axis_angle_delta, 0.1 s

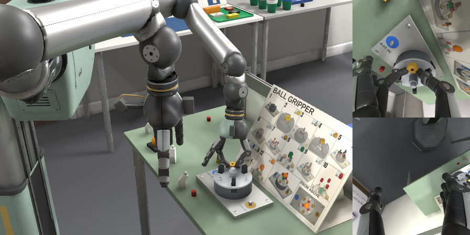R 361 -304 395, 0 0 -100, 0 100 0, 126, tips 0 -75 145, 23 74 147, 0 74 147, -23 74 147. L 522 146 82, -6 -28 -96, 98 -19 0, 15, tips 0 19 144, 23 -85 142, 0 -13 146, -23 -84 143. Base. Camera 441 -1092 897, -6 88 -46, 100 5 -4

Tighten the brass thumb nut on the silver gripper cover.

right position: 0.0 0.0 0.0; index: 0.0 0.0 0.0
left position: 0.1 0.5 0.1; rotation: 0.06 -0.11 -0.99 4.1; gripper: 0.0; thumb: 0.0 -3.0 -1.6; index: 0.0 0.5 0.2; middle: 0.0 4.3 -3.1; ring: 0.0 0.1 0.0
base: 0.0 0.0 0.0
